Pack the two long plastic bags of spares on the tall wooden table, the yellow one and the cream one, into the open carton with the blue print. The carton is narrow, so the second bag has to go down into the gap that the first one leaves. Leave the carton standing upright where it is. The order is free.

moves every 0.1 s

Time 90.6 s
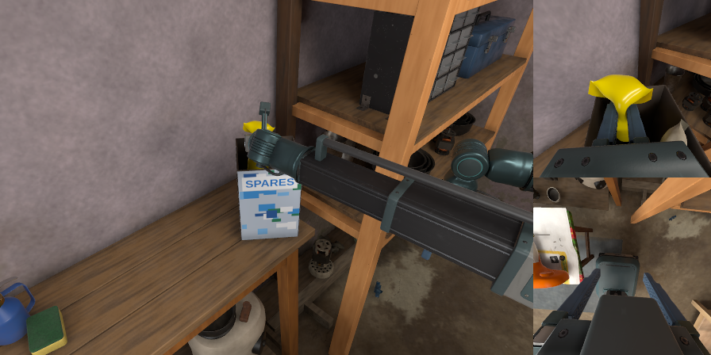C535 R599653395500600500572500570080e621590383 L495616463491541591600500510012e518590388

L500501498500499500494
L500501499500500500494
hold
L500501498
L500501498500500500494
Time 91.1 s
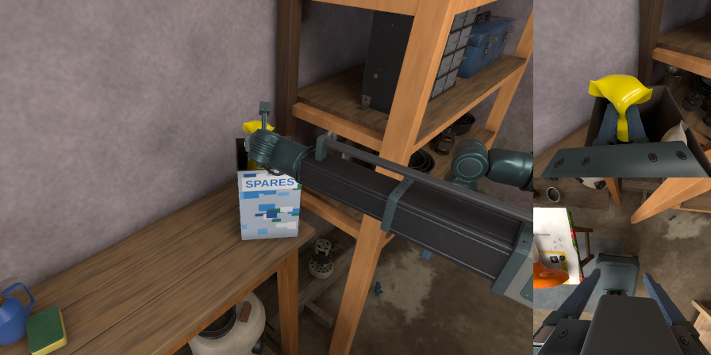C535 R599653395500600500572500570080e621590383 L495615463491541591600500510011e518590388

L500501498500500500494
L500502498499500500494
hold
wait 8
L499509499496499500500
L499518501491500500500
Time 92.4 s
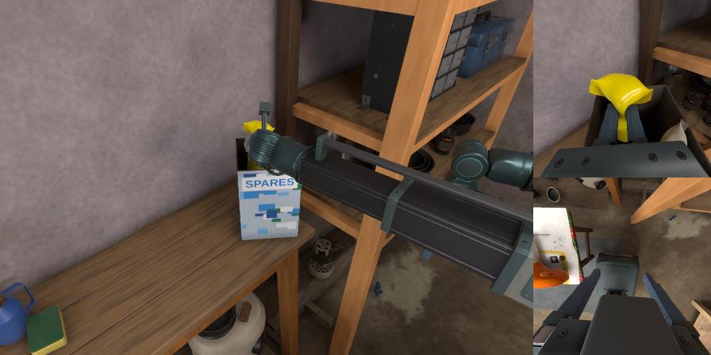C535 R599653395500600500572500570080e621590383 L495617463491543590600500510010e518590389

L499525502487500499500
L499529502485500499500
L499530501484499499500
L499530501483500499500
L499528501483500498500
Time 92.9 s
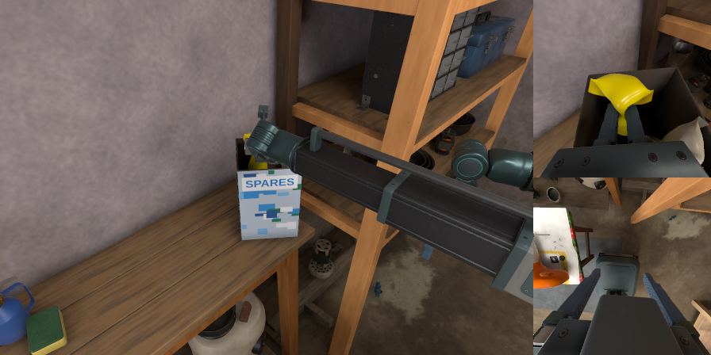C535 R599653395500600500572500570080e621590383 L494629465492563577600500510010e516590398

L499527501483500498500
L499525501483499499500
L499523500484499499500
L500518500486500499500
L499514499490500499540
